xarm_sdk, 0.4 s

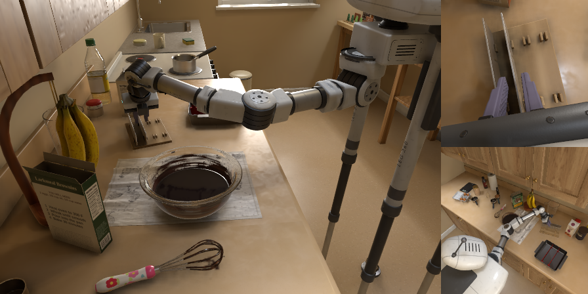R 936 -134 74, 14 -48 -87, -96 -27 0, 22. Base. Camera 757 908 559, -8 -86 -51, -99 10 -1
arm.set_servo_cartesian([935.6, -134.0, 74.1, -179.8, -29.8, -74.4])
arm.set_gripper_position(172)
base.move(0.0, 0.0, 0.0)

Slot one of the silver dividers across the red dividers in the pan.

arm.set_servo_cartesian([942.5, -153.2, 38.6, -179.6, -29.9, -74.3])
base.move(-0.1, 0.0, 0.0)
